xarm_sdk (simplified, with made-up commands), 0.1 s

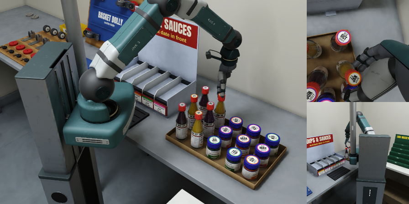R 483 295 178, 0 -60 -80, 0 80 -60, 51, tips 15 14 125, 24 80 125, 7 80 126. Base. Camera 390 -868 963, -14 80 -58, 99 15 -3
arm.set_servo_cartesian([482.5, 294.9, 177.8, -142.8, -0.2, -179.9])
arm.set_gripper_position(447)
arm.move_thumb(15.2, 14.2, 124.5)
arm.move_index(24.1, 79.6, 125.3)
arm.move_middle(6.8, 79.8, 125.6)
base.move(0.0, 0.0, 0.0)

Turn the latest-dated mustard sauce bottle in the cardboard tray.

arm.set_servo_cartesian([482.2, 294.2, 165.6, -142.9, -0.1, -179.9])
arm.set_gripper_position(448)
arm.move_thumb(15.3, 13.8, 124.4)
arm.move_index(23.7, 80.1, 125.3)
arm.move_middle(6.8, 80.2, 125.3)
